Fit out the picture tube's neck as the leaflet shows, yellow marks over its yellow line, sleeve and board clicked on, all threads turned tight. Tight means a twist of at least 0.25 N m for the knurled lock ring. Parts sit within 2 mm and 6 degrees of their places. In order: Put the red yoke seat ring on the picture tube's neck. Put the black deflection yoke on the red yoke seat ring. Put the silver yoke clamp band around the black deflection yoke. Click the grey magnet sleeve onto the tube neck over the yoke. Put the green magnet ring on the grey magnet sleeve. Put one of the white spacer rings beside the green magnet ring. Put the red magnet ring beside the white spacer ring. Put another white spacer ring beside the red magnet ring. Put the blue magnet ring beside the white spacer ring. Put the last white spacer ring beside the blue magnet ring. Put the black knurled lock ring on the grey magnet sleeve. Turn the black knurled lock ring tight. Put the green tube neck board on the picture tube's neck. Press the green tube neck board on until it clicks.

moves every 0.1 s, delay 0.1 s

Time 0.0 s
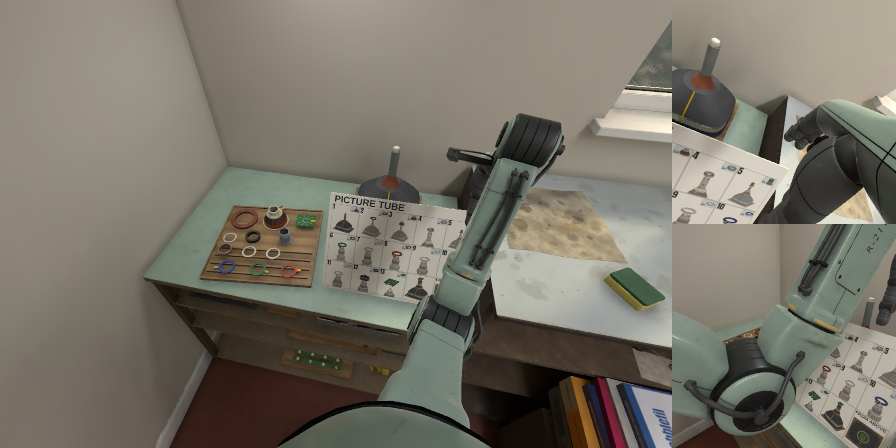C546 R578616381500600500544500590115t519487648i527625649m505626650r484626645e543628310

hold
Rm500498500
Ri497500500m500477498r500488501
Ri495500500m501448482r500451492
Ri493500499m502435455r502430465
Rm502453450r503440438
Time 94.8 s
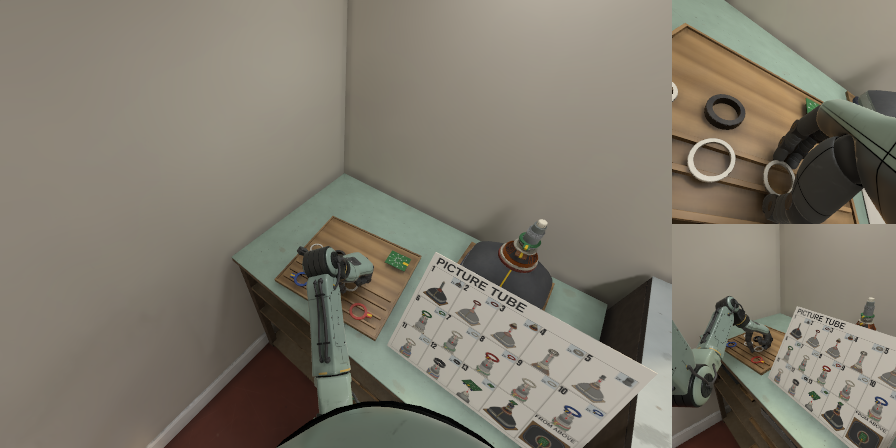C546 R509696378500600500577500564041t519525648i531584650m508586649r487548576e498662273

hold
Rr500501497
R499502499
R499493499r500501497
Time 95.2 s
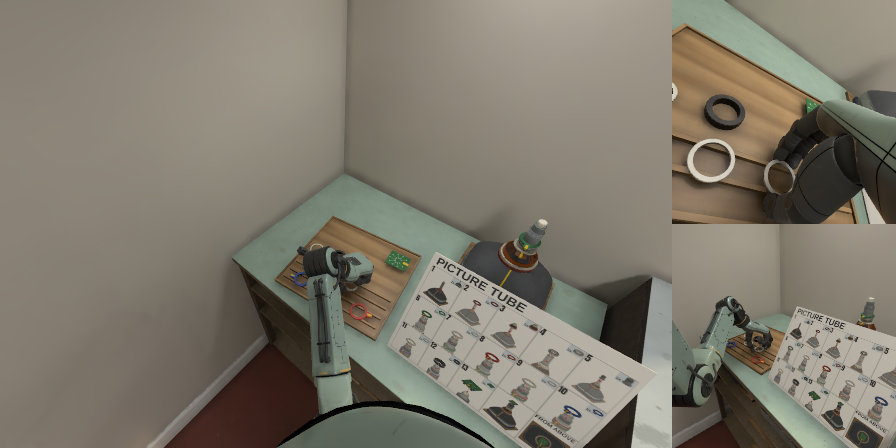C546 R509696378500600500577500564040t519525648i531584650m509586650r486549572e498662273

R500481499r500501497
R501464500
R505454500t501507499r500501497
R516453501499502500500t501508499r500501498
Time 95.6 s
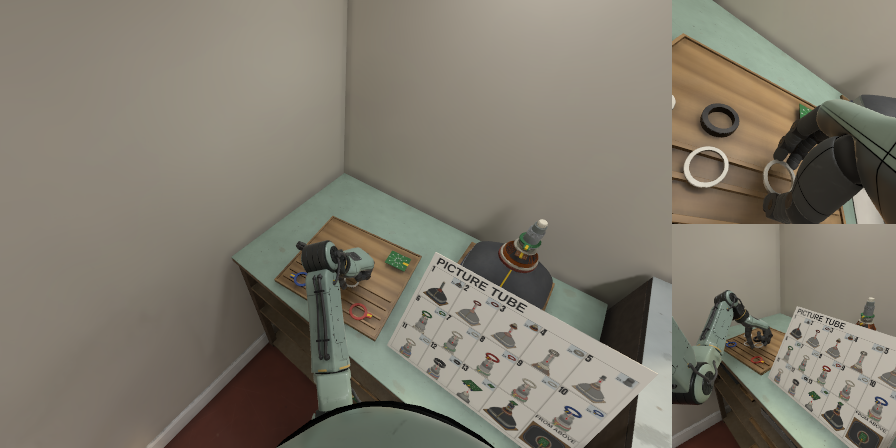C546 R509685378500600501577499564040t519525649i531584650m508585649r486550569e498661277

R529457501499503500500t501509499
R539463501500504500500
R544469501500505500500
R547472501500505499500
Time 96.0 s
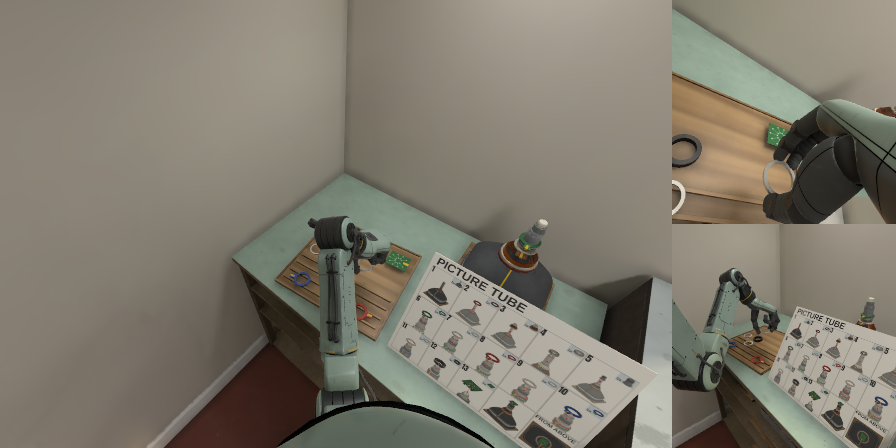C546 R522668378500600501580500560040t519525649i531584650m508585649r486551567e502657285

R548473501500505499500
R548474501500505500500
R548474501500505500500
R548474501500506499500
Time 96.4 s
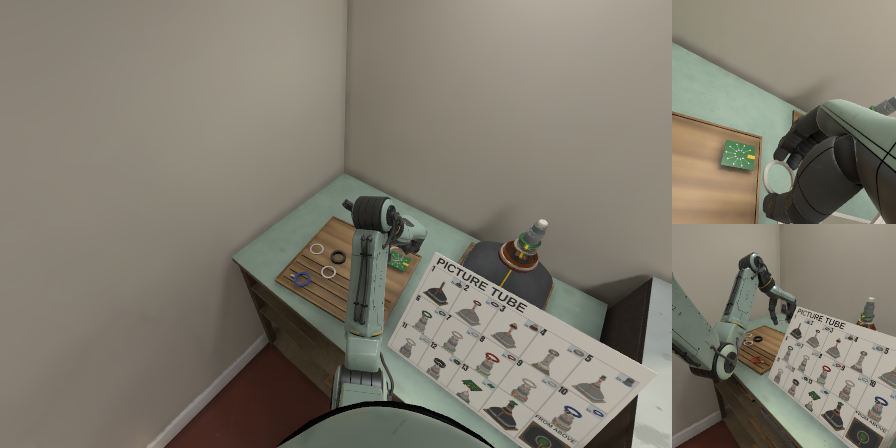C546 R544656378500600501584500554040t519525649i531584650m508585649r486551567e511652293

R547474501500506499500
R547474501500505499500
R547475501500505499500
R548474501500505499500
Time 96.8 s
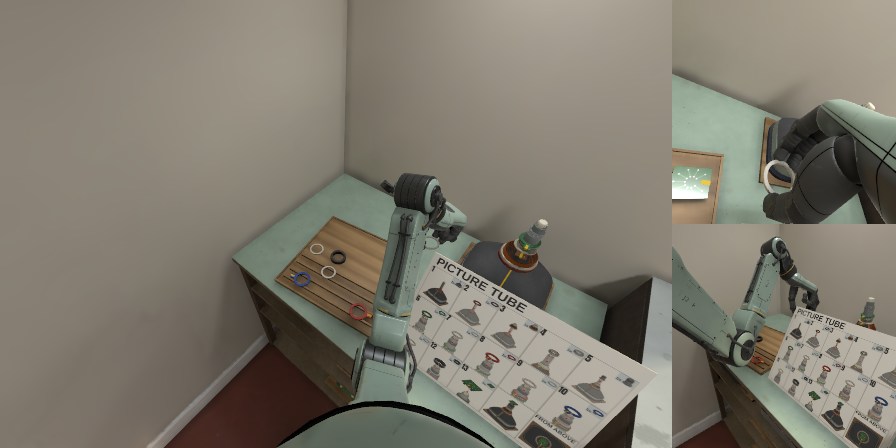C546 R565644378500600500588500547040t519525649i531584650m508585649r486551567e522645302

R548474501500505499500
R548474501500505499500
R547475501501505499500
R547475501501505499500
